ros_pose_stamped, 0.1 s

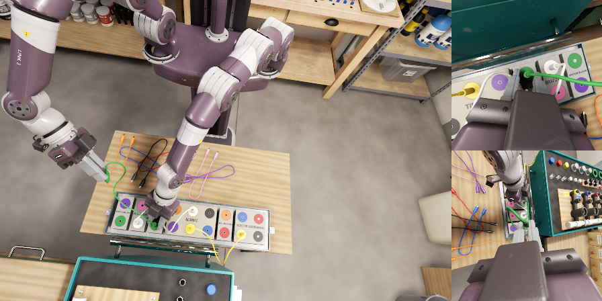R 535 -253 271, 40 52 -75, 87 3 49, 10. L 621 -129 61, 50 -24 -84, -44 -90 -1, 30. Base. Camera 706 28 873, -42 6 -90, -8 99 11
right_pose: {position: {x: 0.5352, y: -0.2528, z: 0.2706}, orientation: {x: -0.599, y: -0.719, z: -0.352, w: 0.016}}
right_gripper: {position: 0.0102}
left_pose: {position: {x: 0.6208, y: -0.1286, z: 0.0605}, orientation: {x: 0.932, y: -0.220, z: 0.281, w: 0.060}}
left_gripper: {position: 0.0304}
base: {forward: 0.0000, left: 0.0000, turn_left: 0.000}

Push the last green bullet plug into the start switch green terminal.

right_pose: {position: {x: 0.5354, y: -0.2528, z: 0.2704}, orientation: {x: -0.599, y: -0.719, z: -0.352, w: 0.016}}
right_gripper: {position: 0.0004}
left_pose: {position: {x: 0.6199, y: -0.1276, z: 0.0633}, orientation: {x: 0.931, y: -0.219, z: 0.284, w: 0.062}}
